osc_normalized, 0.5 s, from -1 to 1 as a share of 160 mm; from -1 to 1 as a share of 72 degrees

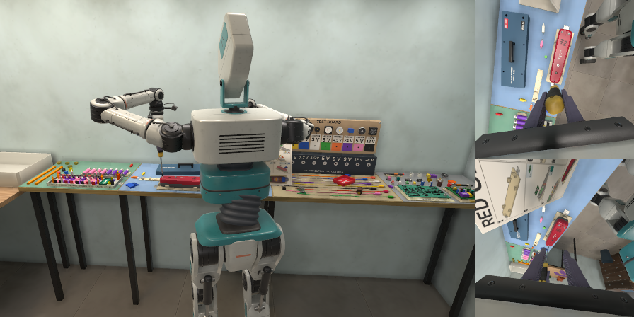R 399 18 242, 0 68 -73, -100 0 0, 44. L 429 297 226, 0 0 -100, -100 -10 0, 35. Base. Camera -1049 264 712, 91 -23 -35, -24 -97 2

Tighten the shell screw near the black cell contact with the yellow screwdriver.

[0.000, 0.000, 0.000, 0.000, 0.000, 0.000, 0.32, 0.027, -0.008, 0.000, 0.002, 0.001, -0.631, 0.98, 0.000, 0.000, 0.000]
